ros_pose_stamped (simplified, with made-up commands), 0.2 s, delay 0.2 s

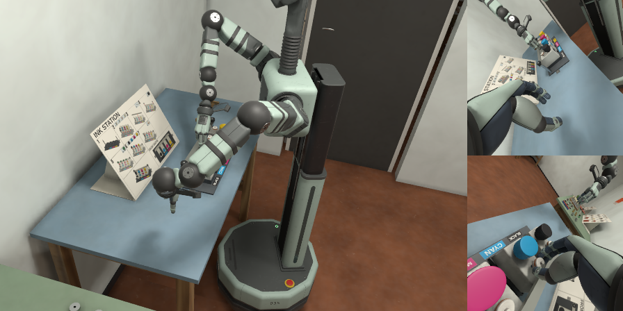R 348 7 944, 0 0 -100, 26 97 0, 14, tips 12 26 104, 20 52 105, 5 52 105, -9 37 46. L 454 429 1011, 0 0 -100, 0 100 0, 39, tips 13 -14 105, 20 -65 105, 5 -65 105, -8 -34 56. Base. Camera 399 1325 1864, -11 -80 -59, -99 8 7
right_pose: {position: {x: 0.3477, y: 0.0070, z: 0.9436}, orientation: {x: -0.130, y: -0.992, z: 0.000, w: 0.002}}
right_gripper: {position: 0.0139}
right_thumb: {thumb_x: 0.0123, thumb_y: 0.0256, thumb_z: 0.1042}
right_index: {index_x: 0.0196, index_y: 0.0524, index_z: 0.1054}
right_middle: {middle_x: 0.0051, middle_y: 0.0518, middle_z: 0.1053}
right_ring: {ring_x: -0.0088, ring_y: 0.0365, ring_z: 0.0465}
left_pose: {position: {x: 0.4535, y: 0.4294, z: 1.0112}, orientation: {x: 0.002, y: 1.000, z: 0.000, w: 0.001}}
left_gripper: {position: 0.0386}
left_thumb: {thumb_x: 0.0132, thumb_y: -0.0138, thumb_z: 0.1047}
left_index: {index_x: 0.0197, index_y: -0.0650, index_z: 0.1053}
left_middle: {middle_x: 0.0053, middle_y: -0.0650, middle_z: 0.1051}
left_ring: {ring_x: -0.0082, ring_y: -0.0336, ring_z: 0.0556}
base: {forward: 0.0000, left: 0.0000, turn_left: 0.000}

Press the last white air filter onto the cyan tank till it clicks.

right_pose: {position: {x: 0.3482, y: 0.0074, z: 0.9329}, orientation: {x: -0.130, y: -0.992, z: 0.000, w: 0.001}}
right_gripper: {position: 0.0000}
right_thumb: {thumb_x: 0.0142, thumb_y: 0.0416, thumb_z: 0.0992}
right_index: {index_x: 0.0182, index_y: 0.0439, index_z: 0.1025}
right_middle: {middle_x: 0.0049, middle_y: 0.0447, middle_z: 0.1023}
right_ring: {ring_x: -0.0088, ring_y: 0.0365, ring_z: 0.0464}
left_pose: {position: {x: 0.4536, y: 0.4293, z: 1.0110}, orientation: {x: 0.002, y: 1.000, z: 0.000, w: 0.001}}
left_gripper: {position: 0.0382}
left_thumb: {thumb_x: 0.0134, thumb_y: -0.0137, thumb_z: 0.1046}
left_index: {index_x: 0.0197, index_y: -0.0655, index_z: 0.1053}
left_middle: {middle_x: 0.0051, middle_y: -0.0651, middle_z: 0.1052}
left_ring: {ring_x: -0.0082, ring_y: -0.0336, ring_z: 0.0557}
base: {forward: -0.0001, left: 0.0002, turn_left: 0.000}
